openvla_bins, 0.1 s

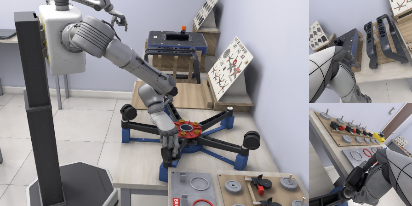R 57 177 1151, 4 94 33, 47 28 -84, 32, tips 13 19 134, 14 87 135, 7 48 67, -11 47 60. L -244 -508 2115, -4 89 46, -92 15 -36, 53, tips 11 -4 134, 17 -98 136, 7 -47 80, -11 -44 71. Base. Camera 1620, 4 -89 -46

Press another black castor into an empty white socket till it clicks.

128 128 128 128 128 128 95 127 124 128 128 131 128 128 128 130 128 127 130 128 128 128 128 128 128 130 128 128 128 128 128 128 128 128 128 128 128 128 128 128 128
